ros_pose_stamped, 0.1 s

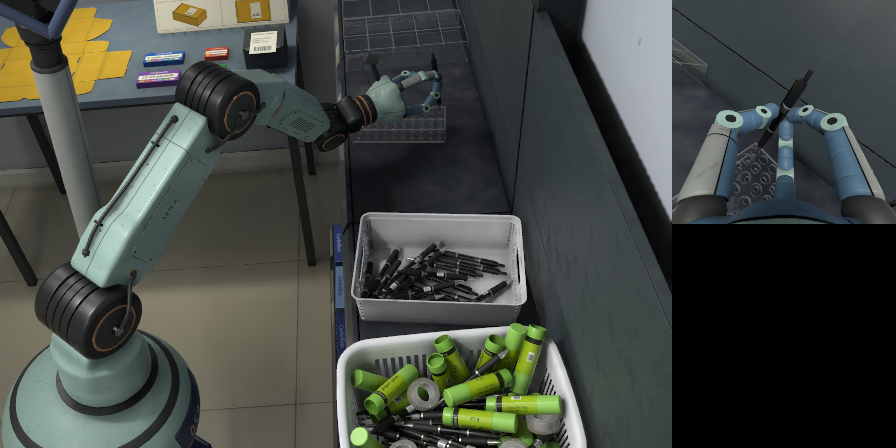R 556 574 126, 89 45 6, 45 -89 0, 8, tips 0 -15 147, 8 7 144, -7 7 144. Base. Camera 436 -744 1012, -6 72 -69, 100 1 -8
pose: {position: {x: 0.5555, y: 0.5740, z: 0.1262}, orientation: {x: -0.666, y: -0.161, z: -0.709, w: 0.168}}
gripper: {position: 0.0079}
thumb: {thumb_x: 0.0000, thumb_y: -0.0153, thumb_z: 0.1465}
index: {index_x: 0.0076, index_y: 0.0070, index_z: 0.1443}
middle: {middle_x: -0.0074, middle_y: 0.0071, middle_z: 0.1437}
base: {forward: 0.0000, left: 0.0000, turn_left: 0.000}

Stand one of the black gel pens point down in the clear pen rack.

pose: {position: {x: 0.5574, y: 0.5752, z: 0.1121}, orientation: {x: -0.669, y: -0.161, z: -0.706, w: 0.169}}
gripper: {position: 0.0000}
thumb: {thumb_x: 0.0000, thumb_y: -0.0066, thumb_z: 0.1426}
index: {index_x: 0.0036, index_y: 0.0018, index_z: 0.1416}
middle: {middle_x: -0.0042, middle_y: 0.0028, middle_z: 0.1413}
base: {forward: 0.0000, left: 0.0001, turn_left: 0.000}
